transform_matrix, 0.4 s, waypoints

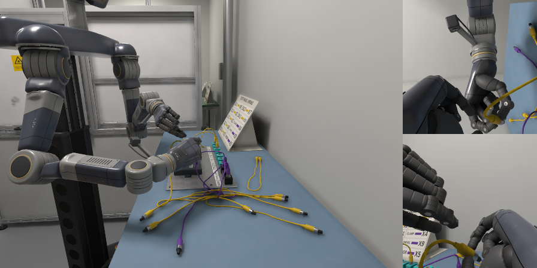R 497 -87 152, 0 91 -40, 73 28 63, 3, tips 18 34 106, 19 58 108, 7 45 63, -11 43 56, -22 42 51. L 458 -85 206, 84 -4 -54, -8 98 -20, 12, tips 15 -27 124, 15 -66 125, 6 -43 74, -10 -40 66, -21 -39 59. Base. Camera 715 -768 405, -25 93 -26, 97 26 -1
right matrix: -0.687 0.727 -0.001 0.497 0.293 0.278 0.915 -0.087 0.665 0.628 -0.404 0.152; gripper: 0.003; thumb: 0.018 0.034 0.106; index: 0.019 0.058 0.108; middle: 0.007 0.045 0.063; ring: -0.011 0.043 0.056; little: -0.022 0.042 0.051
left matrix: -0.539 -0.085 0.838 0.458 -0.214 0.976 -0.039 -0.085 -0.815 -0.200 -0.545 0.206; gripper: 0.012; thumb: 0.015 -0.027 0.124; index: 0.015 -0.066 0.125; middle: 0.006 -0.043 0.074; ring: -0.010 -0.040 0.066; little: -0.021 -0.039 0.059
base: 0.000 0.000 0.000

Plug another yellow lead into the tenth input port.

right matrix: -0.687 0.727 -0.002 0.495 0.293 0.279 0.914 -0.081 0.665 0.628 -0.405 0.151; gripper: 0.000; thumb: 0.019 0.040 0.104; index: 0.020 0.051 0.105
left matrix: -0.541 -0.086 0.837 0.461 -0.215 0.976 -0.039 -0.086 -0.813 -0.201 -0.546 0.201; middle: 0.006 -0.043 0.073; little: -0.021 -0.039 0.058
